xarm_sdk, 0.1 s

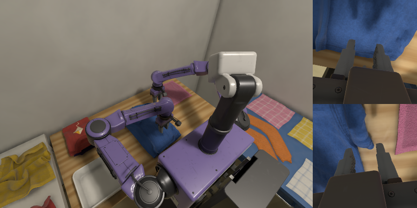R 552 -161 90, -1 0 -100, 8 -100 0, 38. L 338 -45 97, 1 1 -100, 8 -100 -1, 33. Base. Camera -39 302 865, 54 -42 -73, -60 -80 1
right.set_servo_cartesian([552.5, -161.3, 90.4, -179.8, 0.6, 4.4])
right.set_gripper_position(340)
left.set_servo_cartesian([337.8, -45.0, 96.7, -179.5, -0.5, 4.5])
left.set_gripper_position(298)
base.move(0.0, 0.0, 0.0)

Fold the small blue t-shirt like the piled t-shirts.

right.set_servo_cartesian([573.5, -156.3, 77.3, -179.8, 0.1, 4.3])
left.set_servo_cartesian([316.6, -80.8, 86.6, -179.8, 0.1, 4.6])
left.set_gripper_position(325)
